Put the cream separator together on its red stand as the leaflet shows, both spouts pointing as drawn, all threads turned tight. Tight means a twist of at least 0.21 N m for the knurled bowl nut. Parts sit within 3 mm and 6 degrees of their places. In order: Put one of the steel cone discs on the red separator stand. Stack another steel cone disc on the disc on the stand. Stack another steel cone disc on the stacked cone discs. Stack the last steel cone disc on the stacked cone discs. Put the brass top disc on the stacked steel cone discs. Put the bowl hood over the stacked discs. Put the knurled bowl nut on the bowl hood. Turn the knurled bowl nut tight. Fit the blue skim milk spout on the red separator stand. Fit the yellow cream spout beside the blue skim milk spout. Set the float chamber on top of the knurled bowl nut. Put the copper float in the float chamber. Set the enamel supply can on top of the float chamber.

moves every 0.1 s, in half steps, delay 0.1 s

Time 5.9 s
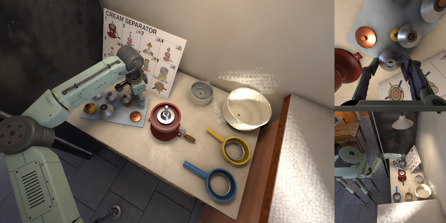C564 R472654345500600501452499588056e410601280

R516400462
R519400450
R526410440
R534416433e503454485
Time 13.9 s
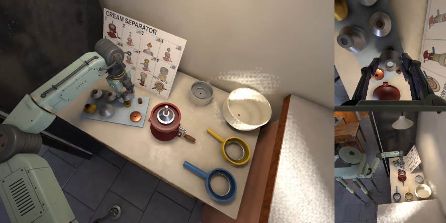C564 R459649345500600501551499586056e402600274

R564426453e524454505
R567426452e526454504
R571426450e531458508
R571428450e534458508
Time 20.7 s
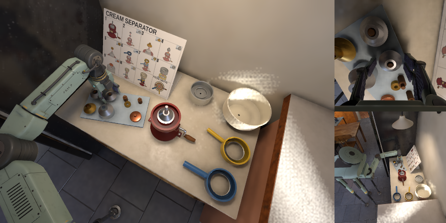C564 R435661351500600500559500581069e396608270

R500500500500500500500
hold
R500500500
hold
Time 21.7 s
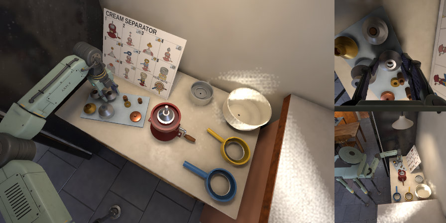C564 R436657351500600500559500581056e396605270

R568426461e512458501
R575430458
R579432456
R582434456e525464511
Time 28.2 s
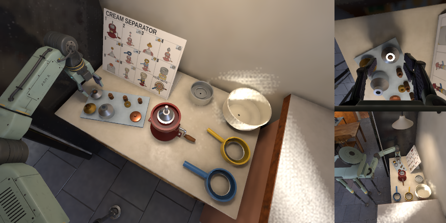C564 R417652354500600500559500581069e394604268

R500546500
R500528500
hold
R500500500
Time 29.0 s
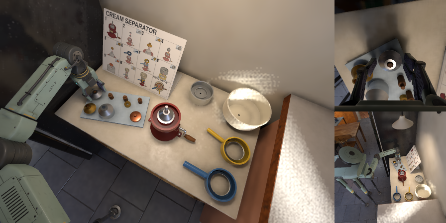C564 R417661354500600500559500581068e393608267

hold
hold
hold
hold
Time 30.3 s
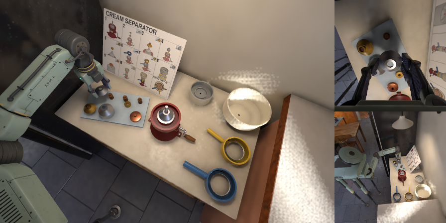C564 R433643347500600501559500581056e394599267

R591442457e523466512
R592444456e527468514
R592446456e529466514
R595446455e532464514
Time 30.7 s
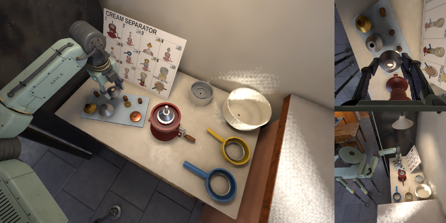C564 R449633339500600501559500581056e398592268

R595446455e539466518
R592450456e542468521
R595452455e547466520
R595454455e550466519
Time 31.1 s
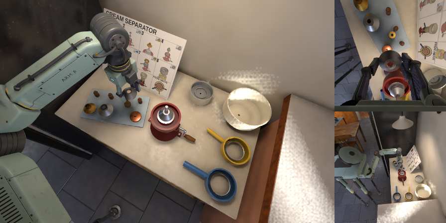C564 R470621329500600500559500581056e405585271

R596460454e553468519
R596466454e556474521
R595482455e556478521
R587500459e550486519
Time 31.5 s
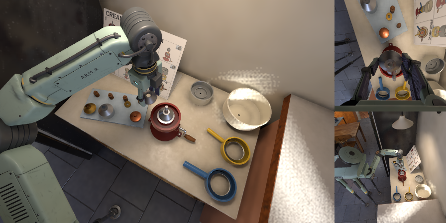C564 R488613320500600500559500581056e416578275

R557522473e531500515
R531532485e512512511
R511526495e501510506
hold
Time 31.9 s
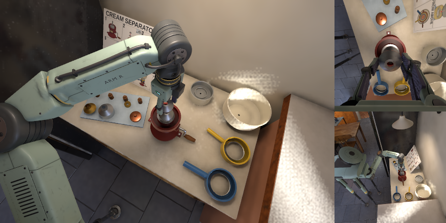C564 R503615313500600500559500581056e423577279

hold
hold
R500500500
R500502500
R501512498
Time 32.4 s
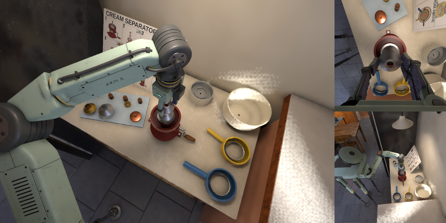C564 R504616313500600500559500581056e423578279

R501524498
R502536501
R500544500
R500548500e494518505
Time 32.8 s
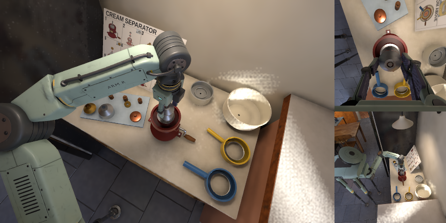C564 R504621313500600500559500581056e422580280

R500544500e493514502
R500528500
hold
hold
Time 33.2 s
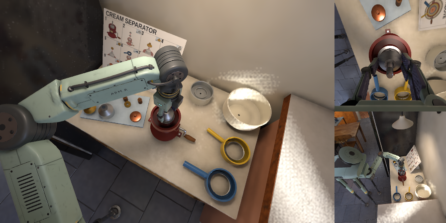C564 R504629313500600500559500581056e421583280

hold
R500502500499500502510
hold
hold
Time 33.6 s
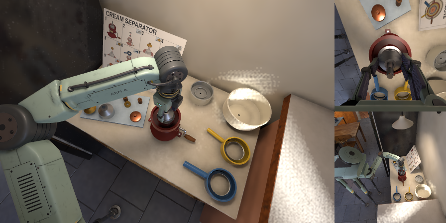C564 R504629313500600500559500581058e421583280

hold
hold
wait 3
R497476500
R488456503500500500503
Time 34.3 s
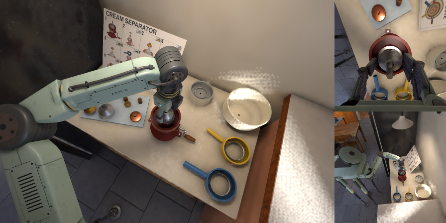C564 R504629313500600500559501581066e421583281

R460456508
R428474517e453494473
R402494522e433506466
R393508524e428516462
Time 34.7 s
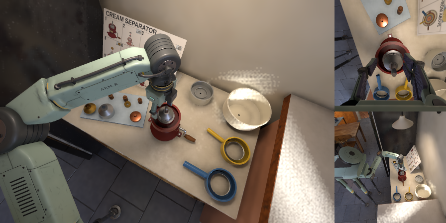C564 R496622315500600500559500581066e417581277

R391520524e430524461
R390524526e434524459
R391526524e440526461
R390530526e442530460
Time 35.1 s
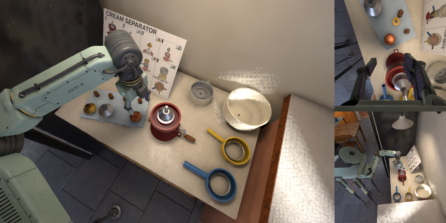C564 R474625320500600500559500581069e402585269

R392532525e448532462
R393532524e453522459
R391534524e458500452
R391536524e464496454
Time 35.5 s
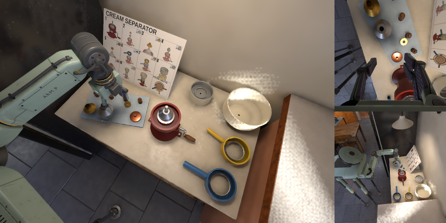C564 R452631325500600500559500581069e391591261

R393536524e467510461
R396540523e471528472
R401544524e474528474
R405548522e478528476
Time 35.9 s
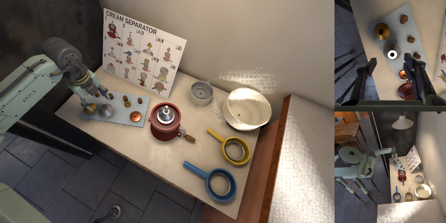C564 R430639329500600499559500581069e384594253

R427546516e483526483
R453540510e488524489
R478524506e495512496
hold
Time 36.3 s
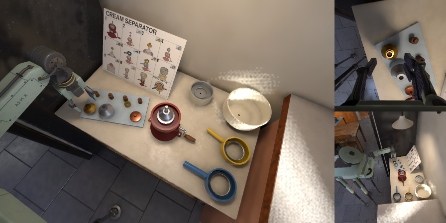C564 R414648333500600499559500581069e381599250

hold
hold
R500516500
R502532501
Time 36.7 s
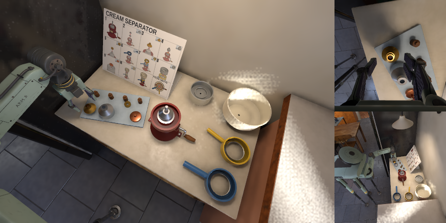C564 R413649333500600500559500581069e381599250

R502546501
R502546501
R500540500
R500532497e497512498
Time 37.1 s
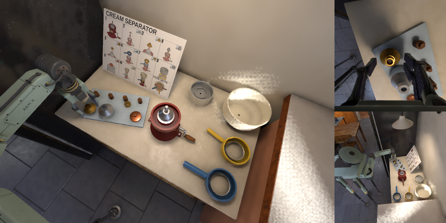C564 R414657333500600500559501581069e380604250

R501520498e498502496
R500508500
hold
hold
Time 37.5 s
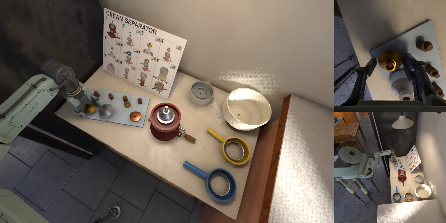C564 R414662333500600500559500581069e380606250

hold
hold
R500500500500500500482
hold
hold
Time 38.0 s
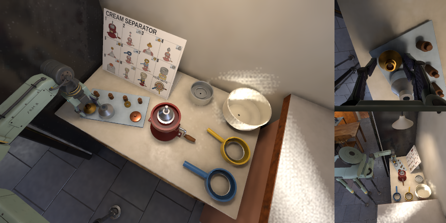C564 R414662333500600500559500581067e380605250

hold
hold
hold
hold
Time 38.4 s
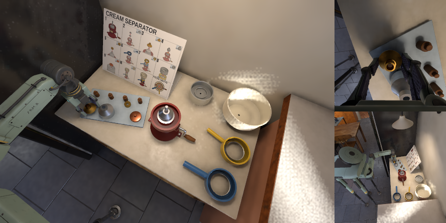C564 R414662333500600500559500581056e380605250

hold
R503474500
R506444499
R521416495
R537408490e514450508
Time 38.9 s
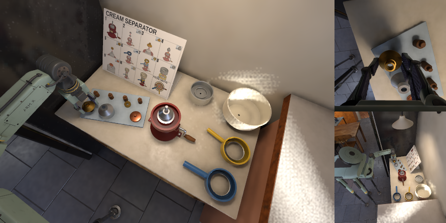C564 R414656333500600500559500581056e380603250

R559410486e519446511
R573418484e523452517
R586432481e525464521
R591438480e529462524
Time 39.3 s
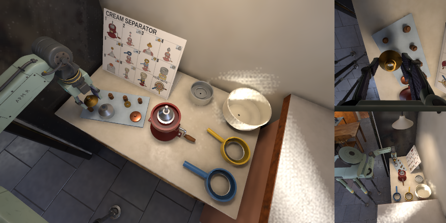C564 R427637330499600500559500581056e384593252

R594446480e533464526
R597452479e534466528
R601458477e538470530
R602460476e542470531
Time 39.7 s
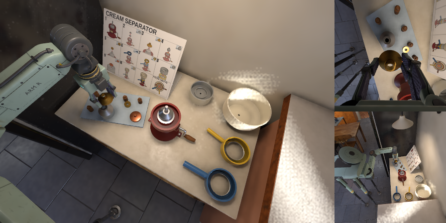C564 R447626326499600500559500581056e390586257

R604464477e546470531
R605464478e551468532
R604468477e554472535
R607468476e558474535
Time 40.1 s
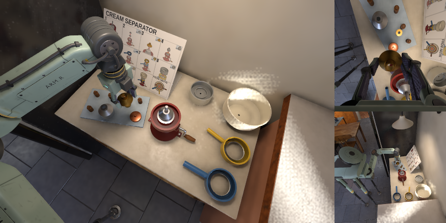C564 R468618321499600500559501581056e400579264

R607474476e562474533
R607478476e566476531
R607486476501500498500e568496540
R598498478e564516544
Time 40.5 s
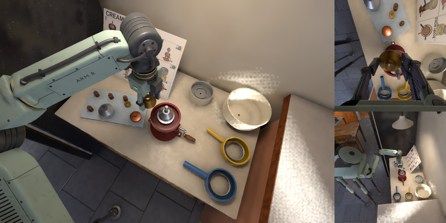C564 R490613316499600500559501581056e413574271

R572514483
R541524491
R518518496
R506508499
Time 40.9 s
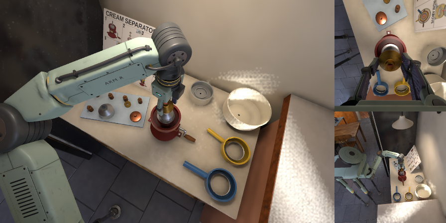C564 R503616313500600500559500581056e423576278

R500502500
hold
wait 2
R500510500
R500522500
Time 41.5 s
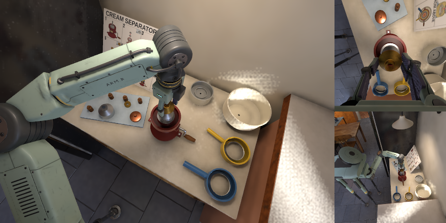C564 R504616313500600500559500581056e423577278

R502534501
R502538501
R501540498e492514504
R498538499e492510501
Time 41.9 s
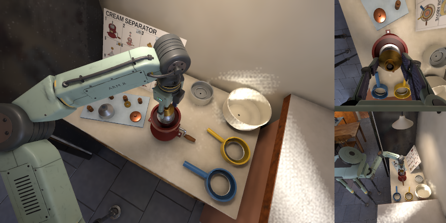C564 R504621313500600500559500581056e422580280

R500524500
R500508500
hold
hold
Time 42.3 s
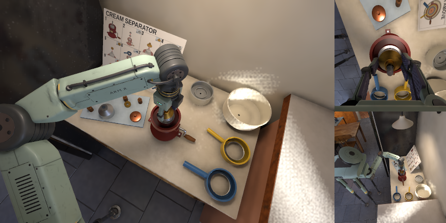C564 R504628313500600500559500581056e421582280

R500502500500500500510
hold
hold
hold
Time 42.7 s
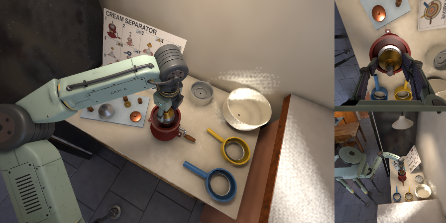C564 R504628313500600500559500581064e421582280

hold
hold
R498484503
R491470509500500500514
R471474523
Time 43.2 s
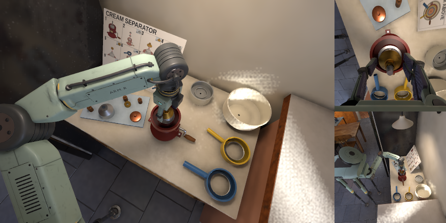C564 R504627313500600500559500581066e421581280

R446494540e474504488
R428510554e462514487
R416516560e459516485
R410522555e456524485
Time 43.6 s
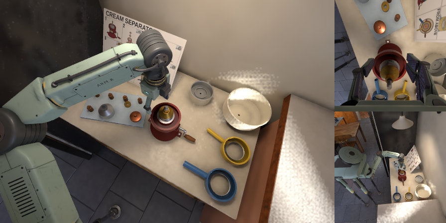C564 R492625322500600500559500581080e417582278

R405526549e454524481
R404526539e452522477
R402526530e452522475
R397528519e444520464
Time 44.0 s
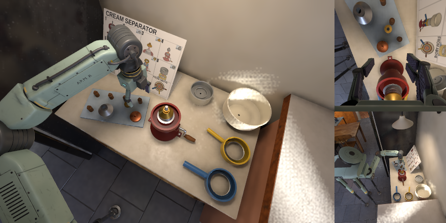C564 R473630331500600500559500581080e407587274

R397530509e444522461
R396532500e443522456
R398534494e444524454
R402538488e447524451
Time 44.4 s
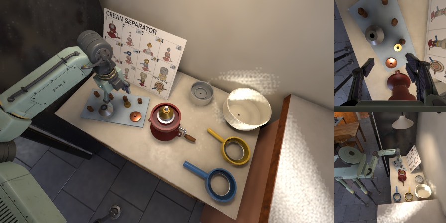C564 R451636333500600500559500581080e396592266

R409540485e451526452
R433542486e464526464
R459536492e478518476
R481524496
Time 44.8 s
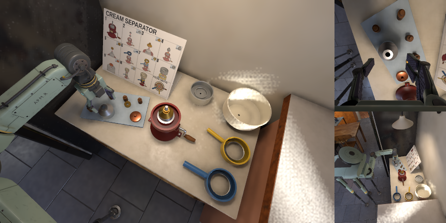C564 R435644330500600500559500581080e386597257

hold
hold
hold
R502520501
R502540501
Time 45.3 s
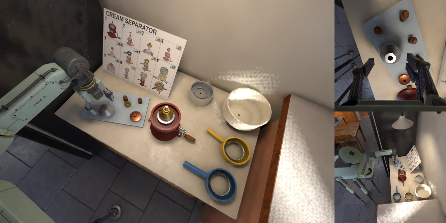C564 R434646330500600500559500581080e384598255

R502556501
R500558500
R500554500e496524499
R500544500e497512498
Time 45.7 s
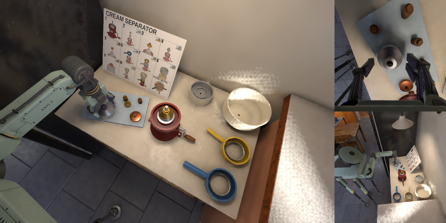C564 R434656330500600500559500581080e384604256

R500524500e498506499
hold
hold
hold
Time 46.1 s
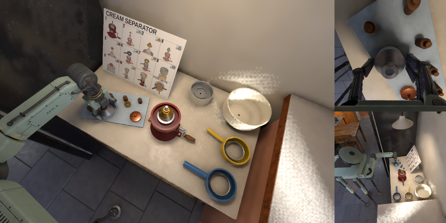C564 R434662330500600500559500581080e383606255

R500500500500500500479
hold
hold
hold
hold
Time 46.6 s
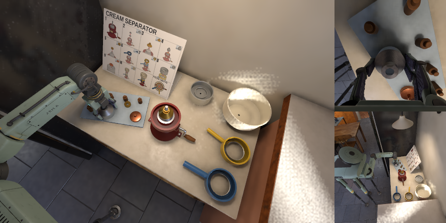C564 R434662330500600500559500581067e383606255

hold
hold
hold
hold
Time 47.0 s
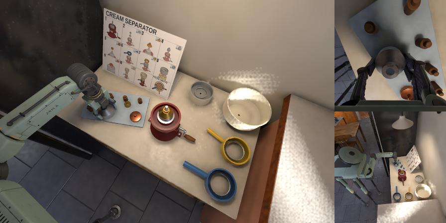C564 R434662330500600500559500581067e383606255

hold
R501474498
R506446499
R518418496
R533404492e519448511
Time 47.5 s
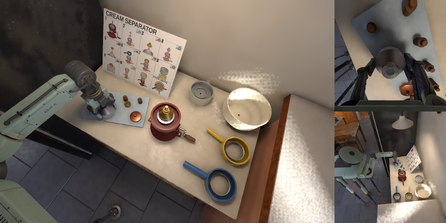C564 R434657330500600500559500581067e383604255

R551402488e525442516
R563408484e530446520
R576416481e536452526
R581424480e540458530
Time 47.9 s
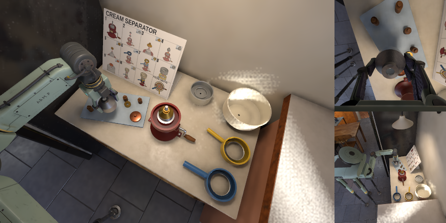C564 R444638328500600500559500581067e388593258

R585432478e543458529
R590436479e548458530
R594440477e552458531
R595442478e558458530
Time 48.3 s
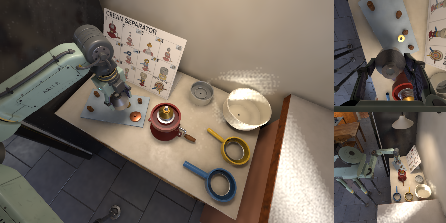C564 R461624323499600500559500581067e397584264

R595448478e560462529
R597450476e563466529
R598458475e566468528
R598466475e567472527
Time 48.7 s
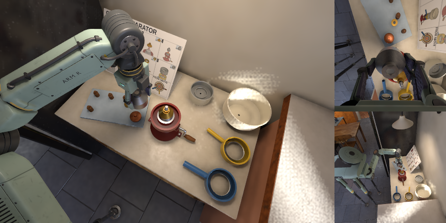C564 R481613319499600500559500581067e409576270

R597484476e566480526
R583506479e553492522
R555526486e531504518
R528534493e511512513
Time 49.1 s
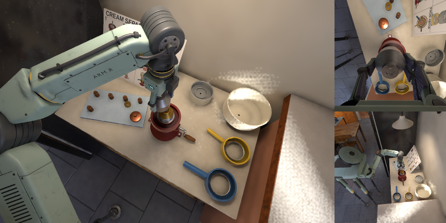C564 R500609314499600500559500581067e422572275

R510526497e500510507
Re497504500
R500500500
hold
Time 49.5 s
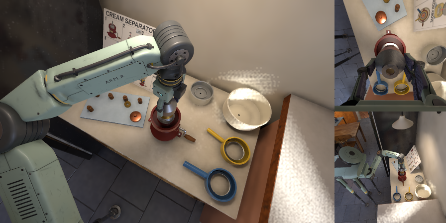C564 R504614313500600500559500581067e424574277

R499502502
R499518502
R500536500
R500546500e492518507
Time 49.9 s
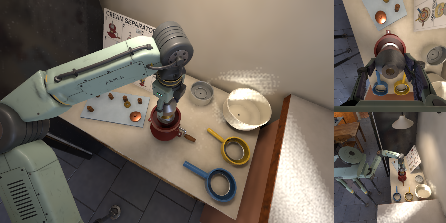C564 R504616313500600500559500581067e423575277

R500542500e492514504
R500536500e494516505
R500532500e496514505
R500532500e495512504
